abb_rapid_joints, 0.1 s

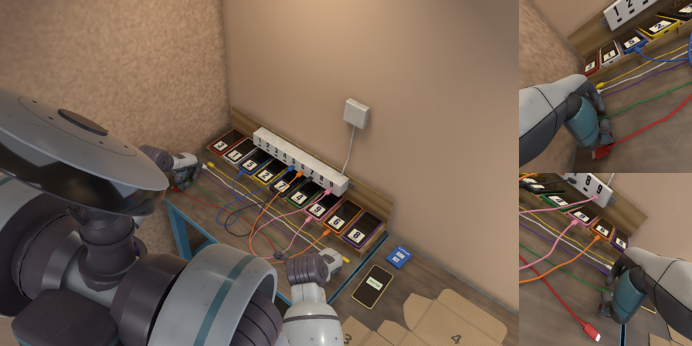R joints -1 25 -14 126 -7 -79 46, 486 -249 8, 4 -2 -100, 94 -35 5, 6, tips 24 39 133, 26 76 135, 8 54 93. L joints 18 17 3 99 22 -68 -7, 669 328 2, 5 -1 -100, -99 11 -5, 9, tips 24 -37 133, 26 -79 136, 9 -54 93. Torso joints 554. Base. Camera -199 -361 1177, 62 29 -72, 41 -91 -1
T_ROB_R: MoveAbsJ [-0.8,24.8,-14.2,125.7,-7.1,-78.5,45.5], vmax, fine, tool0;
T_ROB_R: g_MoveTo 5.6;
T_ROB_R: Set_thumb [24.3,39.4,133.5];
T_ROB_R: Set_index [26.4,76.5,134.9];
T_ROB_R: Set_middle [8.5,54.2,93.0];
T_ROB_L: MoveAbsJ [18.1,17.2,2.7,99.2,22.0,-67.9,-6.5], vmax, fine, tool0;
T_ROB_L: g_MoveTo 9.3;
T_ROB_L: Set_thumb [24.2,-37.1,133.4];
T_ROB_L: Set_index [26.3,-79.3,135.6];
T_ROB_L: Set_middle [8.9,-54.3,93.0];
Set_torso [553.8];
Set_base [0.0,0.0,0.0];

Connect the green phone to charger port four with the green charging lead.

T_ROB_R: MoveAbsJ [-1.0,25.2,-14.1,124.5,-6.3,-76.6,45.2], vmax, fine, tool0;
T_ROB_R: Set_thumb [24.0,39.2,133.2];
T_ROB_R: Set_index [25.9,76.5,134.8];
T_ROB_R: Set_middle [8.7,54.2,92.2];
T_ROB_L: MoveAbsJ [17.9,17.2,2.7,98.7,22.0,-67.2,-6.7], vmax, fine, tool0;
T_ROB_L: Set_thumb [24.3,-36.6,133.0];
T_ROB_L: Set_index [26.1,-78.5,135.6];
Set_base [-0.1,0.1,0.0];
